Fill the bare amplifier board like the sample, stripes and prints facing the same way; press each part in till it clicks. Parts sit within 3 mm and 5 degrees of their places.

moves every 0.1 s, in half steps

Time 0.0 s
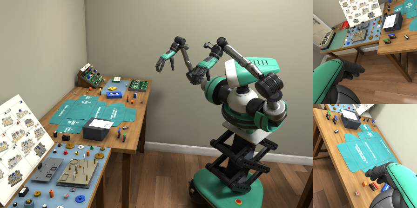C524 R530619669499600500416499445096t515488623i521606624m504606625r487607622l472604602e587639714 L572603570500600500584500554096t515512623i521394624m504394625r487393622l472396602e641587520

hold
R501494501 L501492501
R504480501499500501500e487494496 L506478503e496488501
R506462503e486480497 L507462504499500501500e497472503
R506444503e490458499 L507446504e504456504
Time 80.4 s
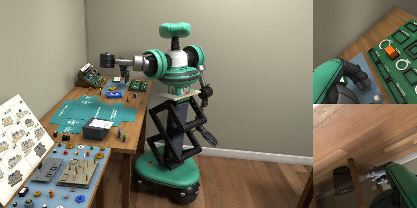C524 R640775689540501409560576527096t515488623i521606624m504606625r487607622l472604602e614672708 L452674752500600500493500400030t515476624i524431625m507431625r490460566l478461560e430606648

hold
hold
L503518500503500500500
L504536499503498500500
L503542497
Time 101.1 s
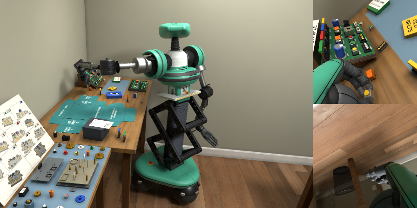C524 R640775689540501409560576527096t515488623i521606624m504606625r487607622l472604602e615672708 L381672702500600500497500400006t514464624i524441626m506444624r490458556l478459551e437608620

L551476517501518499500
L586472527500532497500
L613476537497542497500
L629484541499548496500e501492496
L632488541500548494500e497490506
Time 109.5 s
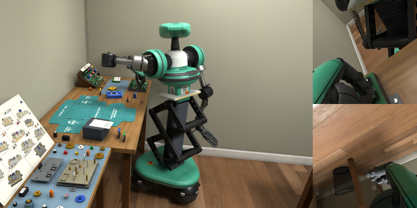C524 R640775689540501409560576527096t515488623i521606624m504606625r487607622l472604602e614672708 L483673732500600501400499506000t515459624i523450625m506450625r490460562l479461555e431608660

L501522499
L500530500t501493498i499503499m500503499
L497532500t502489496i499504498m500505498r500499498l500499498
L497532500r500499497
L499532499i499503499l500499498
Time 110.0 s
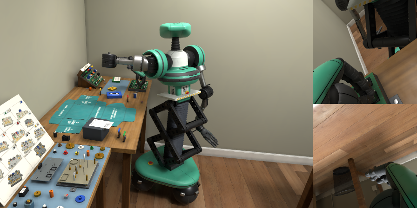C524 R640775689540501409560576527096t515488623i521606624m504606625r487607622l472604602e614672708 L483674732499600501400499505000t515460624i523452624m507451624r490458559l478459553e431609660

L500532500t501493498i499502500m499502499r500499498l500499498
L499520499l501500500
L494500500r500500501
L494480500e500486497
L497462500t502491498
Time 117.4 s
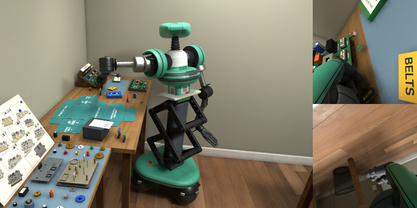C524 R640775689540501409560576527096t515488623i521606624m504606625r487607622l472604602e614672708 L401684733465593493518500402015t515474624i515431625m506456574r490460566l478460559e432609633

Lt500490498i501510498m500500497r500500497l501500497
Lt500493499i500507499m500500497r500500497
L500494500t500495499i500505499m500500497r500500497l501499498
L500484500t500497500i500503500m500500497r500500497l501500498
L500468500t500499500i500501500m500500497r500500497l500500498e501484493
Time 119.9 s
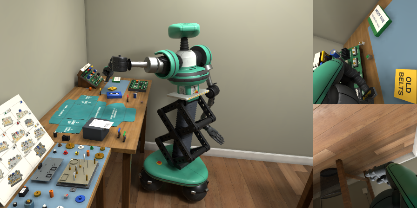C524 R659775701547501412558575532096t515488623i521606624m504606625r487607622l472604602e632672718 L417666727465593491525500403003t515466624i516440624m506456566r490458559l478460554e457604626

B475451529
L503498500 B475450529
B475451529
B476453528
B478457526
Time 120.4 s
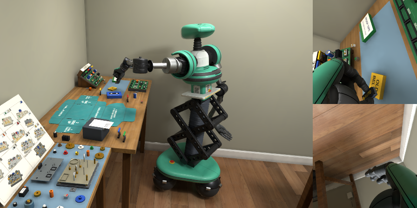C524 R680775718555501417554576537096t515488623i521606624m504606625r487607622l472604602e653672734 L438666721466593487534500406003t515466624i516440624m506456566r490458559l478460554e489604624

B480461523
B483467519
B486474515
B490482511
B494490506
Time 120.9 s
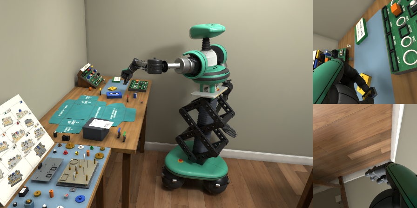C524 R696775732561501420552576540096t515488623i521606624m504606625r487607622l472604602e666672745 L454666719467593485540500409003t515466624i516440624m506456566r490458559l478460554e509604625

hold
hold
hold
hold
hold
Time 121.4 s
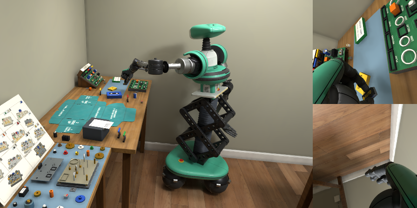C524 R697775733561501421551575541096t515488623i521606624m504606625r487607622l472604602e667672745 L454666718467593485541500409003t515466624i516440624m506456566r490458559l478460554e510604625

L518498513500486500500
L535500530500470500500
L558500550501454501500i501504499
L569500561501442501500t500496499i501505499l501499499
L576502565501436501500t500495499i501506499m500499499r500499499e462492600
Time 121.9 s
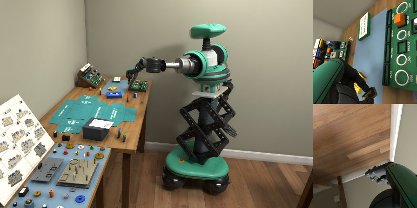C524 R697775733561501421551575541096t515488623i521606624m504606625r487607622l472604602e667672745 L465666726473593477565500424003t515466624i516440625m506456567r490458559l478460554e506604634

L578504566501434501500t501493498i501507498m500499498r500499498l500499498e465492620
L578506564501436501500t501492498i501508498m500499498r500499498e473498629
L578512564501436501500t501491497i501509497m500500498r500499498l500500498e484510637
L574518559500438500500m500500498e496518632
L566522555500444500500t501490497i501509497e506524619
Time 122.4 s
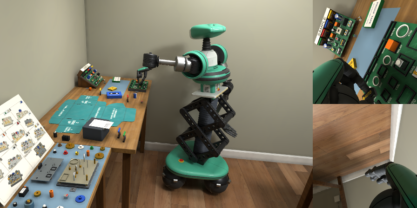C524 R697775733561501421551575541096t515488623i521606624m504606625r487607622l472604602e667672745 L483668739486594468593502464002t515465623i516441625m507455564r490457557l478459552e500604666

L552528541500456500500r500500499e511526593
L535528527500470500500
L517518514500484500500
L506510506t501492498l500499500
L500504500500498500500t501495499i501505499
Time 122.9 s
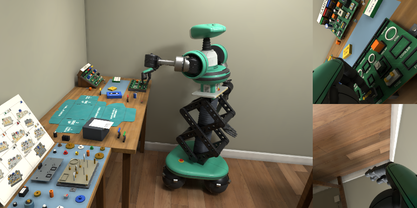C524 R697775733561501421551576541096t515488623i521606624m504606625r487607622l472604602e667672746 L493674747496594465600502493002t515465624i516441625m507455563r490457556l478459551e502609680

Lt500497499i500503499m500500501r500500501l501500501
Lm500500503r500501502l501501502
Lr500501502l501501502
Lr500501502
L500502500501500501500
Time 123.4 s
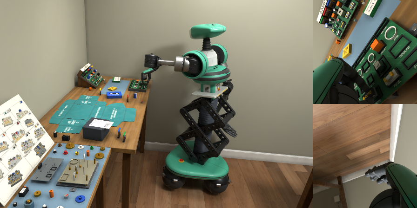C524 R697775733561501421551576541096t515488623i521606624m504606625r487607622l472604602e667672746 L493674747496594465600502493003t515466624i516440625m507455566r490458559l479459553e502609680

L501504501501496504500
L501506501501496504500
L500506500
L499506499
L499506499
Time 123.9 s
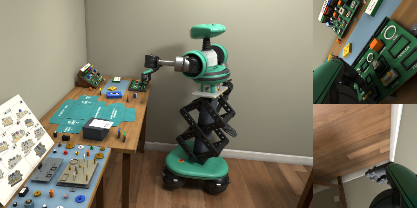C524 R697775733561501421551576541096t515488623i521606624m504606625r487607622l472604602e667672746 L493676747495594466600504495003t515466624i516440625m507455566r490458559l479459553e502610681

L500504500500498500500m500501501l500500501
L500504500500494500500
L500502500500496500500
L500500500500506500500
hold
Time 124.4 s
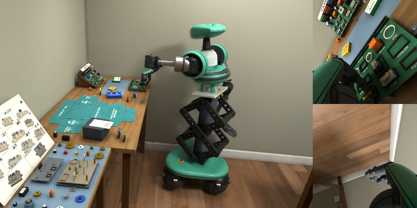C524 R697775733561501421551576541096t515488623i521606624m504606625r487607622l472604602e667672746 L493677747494594466600504494002t515466624i516440625m507456566r490458559l478459554e503611681

L500500500500502500500
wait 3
Lt501497499i501503499
Lt500499500i500501500
Lt500501500i500499500
Lt500501500i500499500
Lt500502500i500498500
hold
L501498499
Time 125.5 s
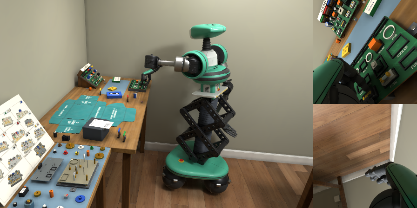C524 R697775733561501421551576541096t515488623i521606624m504606625r487607622l472604602e667672746 L493677747495594466600504495005t515468624i516438625m507456567r490458559l478459554e503611681

L501490499t500502500m500501503r500501503l500500502
L500480500i499499500m500502504r500501505
L500472500t500502500
L500472500503500500500i500499500m500500502r500501503l500500502
L500484497513500499500i500499500m500500502r500500502
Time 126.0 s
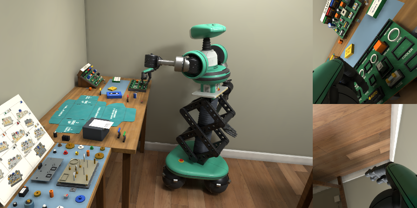C524 R697775733561501421551576541096t515488623i521606624m504606625r487607622l472604602e667672746 L493672747495594466600504495008t514470624i515436625m507458570r490460564l478459556e502609680

L500500494524500496500r500500502
L501508490531500494500m500499502l501502503e489502441
L501506490534502494500t501501501
L500504492534502494500l500501501
L500502492534502494500m499499501
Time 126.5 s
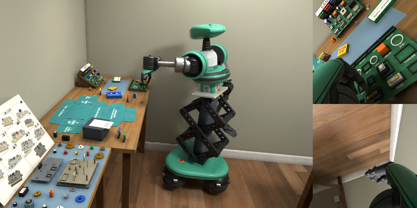C524 R697775733561501421551576541096t515488623i521606624m504606625r487607622l472604602e667672745 L493673747498600491600501494010t515471624i515435625m507457573r490460566l479461560e500610667

L500502494521500496500m499499501
Ll501500500
hold
L501500501500500500500m500500501
hold
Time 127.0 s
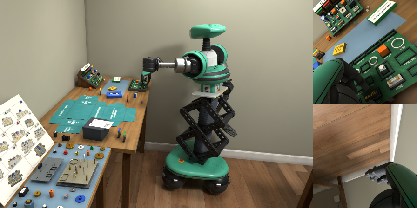C524 R697775733561501421551576541096t515488623i521606624m504606625r487607622l472604602e667672745 L493674746500600500600500494010t515471625i515435625m506457574r490460566l479461559e500611661

Lt500501500i500498501m500500501
Lt500509502i500488503m500499512
Lt500524502i502475502m499489532
Lt500534499i506468499m498460546
Lt500530496i505474496m498442535
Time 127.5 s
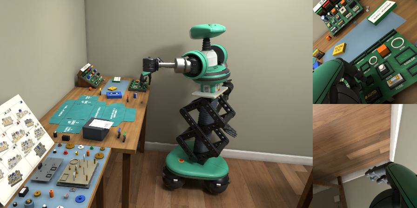C524 R697775733561501421551576541096t515488623i521606624m504606625r487607622l472604602e667672745 L493674746500600500600500494052t515494627i518409628m505444610r490460566l479461559e500611661

Li506485496m501455515
Lt500508498m502474502
Lm502490500
hold
hold
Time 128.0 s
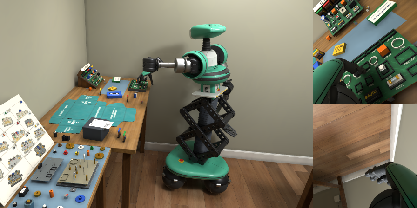C524 R697775733561501421551576541096t515488623i521606624m504606625r487607622l472604602e667672745 L493674746500600500600500494096t515512623i523399626m506394625r490460566l479461559e500611661

hold
Lt500492502i501502500m500505500
Lt500496501i501502500
Lt500494501i500500499m500505500
Lt500495500i500497498m500505500
Lt500495500i500496498m500505500
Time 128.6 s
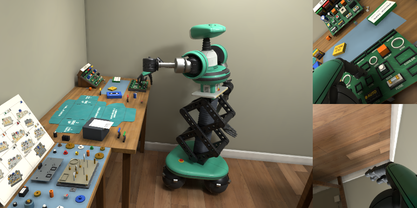C524 R697775733561501421551576541096t515488623i521606624m504606625r487607622l472604602e667672745 L493674746500600500600500494085t515503625i523405627m506401625r490460566l479461559e500611661

Lt500496500i500495498m500505500
Lt500496500i500491498m500505500
Lt500496500m500505500
Lt500496500m500505500
Lt500496500m500505500
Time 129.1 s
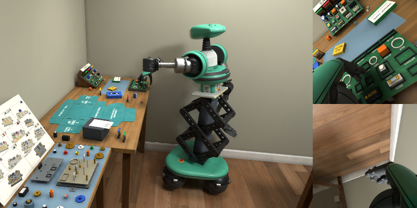C524 R697775733561501421551576541096t515488623i521606624m504606625r487607622l472604602e667672745 L493674746500600500600500494078t515497625i523398626m506409625r490460566l479461559e500611661

Lt500496500m500505500
Lt500496500m500505500
Lt500496500m500505500
Lt500496500m500505500
Lt500496500m500505500
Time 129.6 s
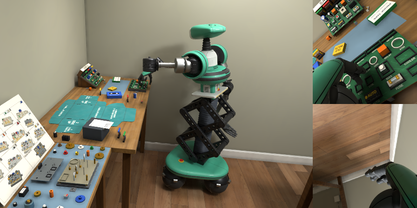C524 R697775733561501421551576541096t515488623i521606624m504606625r487607622l472604602e667672745 L493674746500600500600500494069t515491625i523398625m506417625r490460566l479461559e500611661

Lt500497500m500505500
Lt500497500m500505500
Lt500497500m500505500
Lt500497500m500505500
Lt500497500m500505500
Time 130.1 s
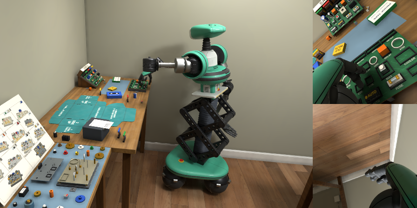C524 R697775733561501421551576541096t515488623i521606624m504606625r487607622l472604602e667672745 L493674746500600500600500494060t515487625i523398625m506425625r490460566l479461559e500611661

Lt500497500m500505500
Lt500497500m500505500
Lt500497500m500505500
Lt500497500m500505500
Lt500497500m500505500
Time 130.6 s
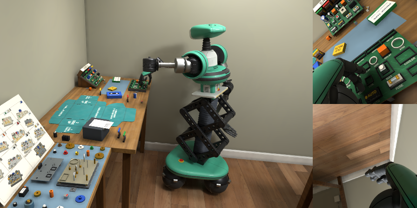C524 R697775733561501421551576541096t515488623i521606624m504606625r487607622l472604602e667672745 L493674746500600500600500494052t515482625i523398625m506433625r490460566l479461559e500611661

Lt500497500m500505500
Lt500497500m500505500
Lt500497500m500505500
Lt500497500m500505500
Lt500497500m500505500
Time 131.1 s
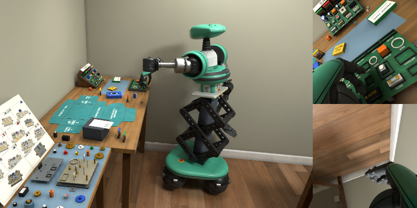C524 R697775733561501421551576541096t515488623i521606624m504606625r487607622l472604602e667672745 L493674746500600500600500494043t515478625i523398625m506441625r490460566l479461559e500611661

Lt500497500m500505500
Lt500497500m500505500
Lt500496500m500505500
Lt500496500m500504500
Lt500496500
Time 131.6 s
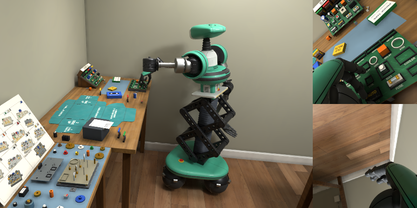C524 R697775733561501421551576541096t515488623i521606624m504606625r487607622l472604602e667672745 L493674746500600500600500494035t515473625i523398625m506448626r490460566l479461559e500611661

Lt500496500
Lt499496500
Lt499496500
Lt500496500
Lt500496500
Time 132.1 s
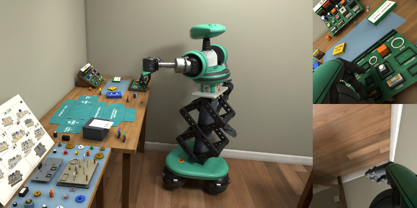C524 R697775733561501421551576541096t515488623i521606624m504606625r487607622l472604602e667672745 L493674746500600500600500494028t515467625i523398625m506449626r490460566l479461559e500611661

Lt500496500
Lt500496500
Lt500496500
Lt500496500
Lt500496500
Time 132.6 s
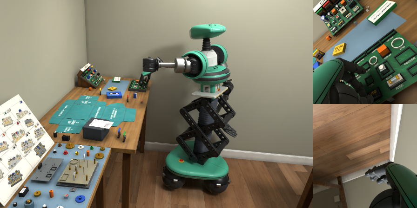C524 R697775733561501421551576541096t515488623i521606624m504606625r487607622l472604602e667672745 L493674746500600500600500494023t515461625i523398625m506449626r490460566l479461559e500611661

Lt500496500
Lt500496499i500502501m500502499r500500499
Li501500500m500501500r499500500
Li500503500r500500501
Lr500500501
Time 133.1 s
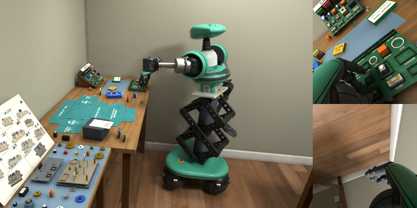C524 R697775733561501421551576541096t515488623i521606624m504606625r487607622l472604602e667672745 L493674746500600500600500494019t516458624i524399626m506449626r490460566l479461559e500611661

Li500504499
Li500503500
Li500504500
Lt499501500i500505500
L500502500
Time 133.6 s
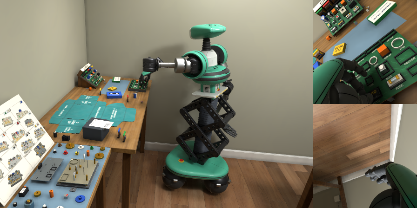C524 R697775733561501421551576541096t515488623i521606624m504606625r487607622l472604602e667672745 L493674746500600500600500494016t515458624i523406626m506449626r490460567l479461559e500611661

L499510499i500504500
L499516499i500505500
L499520499t500499500i500505500
L500526500i500505500
L501530499i500505500
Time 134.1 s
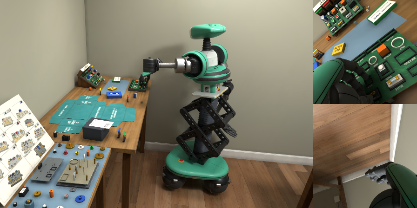C524 R697775733561501421551576541096t515488623i521606624m504606625r487607622l472604602e667672745 L493675746499600501600501494012t515460625i523415625m506452623r490460567l479461559e500612661

L501532499i500505500
Li500505500
L501522499i500505500
L504504499i500505500
L504486499i500505500e500486497
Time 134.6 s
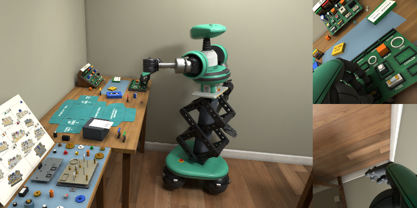C524 R697775733561501421551576541096t515488623i521606624m504606625r487607622l472604602e667672745 L493675746500600501600500494008t515460625i523422625m506452624r490460567l479461559e500612661

L503468497i500505500
L501458499i500505500
L501466499i500505500
L500478500i500505500
Li500505500
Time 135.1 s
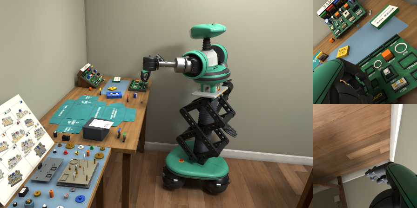C524 R697775733561501421551576541096t515488623i521606624m504606625r487607622l472604602e667672746 L493668746500600500600500494004t515459625i523431625m506450626r490460567l479461559e500609661

L500496500i500505500
Li500505500
Li500505500
Li501504500
Lt499505501i500496502m500502497
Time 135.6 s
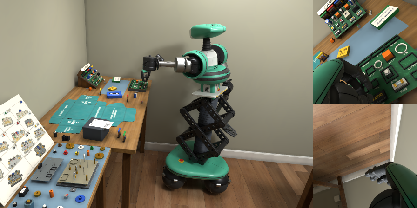C524 R697775733561501421551576541096t515488623i521606624m504606625r487607622l472604602e667672746 L493667746500600500600500494001t515459625i524438626m506450626r490460567l479461559e500609660

Lt499519503i498480503m499510484
Lt498535502i497468501m499512466
Lt500541498i494468497m500504458
Lt501531496i495477495m501496469
Lt501520495i495488496
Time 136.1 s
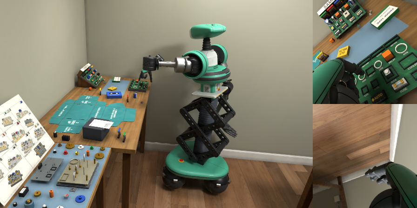C524 R697775733561501421551576541096t515488623i521606624m504606625r487607622l472604602e667672746 L493667746500600500600500494063t515505625i518397625m506458577r490460567l479461559e500609660

Lm501497495
Lt500505499
hold
hold
L500498500t500497501i499505502
L500488500t500498501i500502501
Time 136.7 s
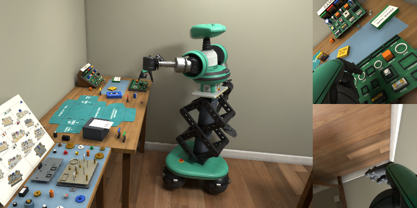C524 R697775733561501421551576541096t515488623i521606624m504606625r487607622l472604602e667672746 L493667746500600500600500494070t515511623i515396624m506456574r490460567l479461559e500609660

L500478500
L500474500
L500478500
L500486500
hold
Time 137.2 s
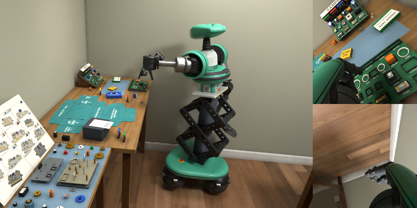C524 R697775733561501421551576541096t515488623i521606624m504606625r487607622l472604602e667672746 L493662746500600500600500494069t515511624i515396624m506456574r490460567l479461559e500607660

hold
hold
B503502497
B510506487
B520512472
B530517459
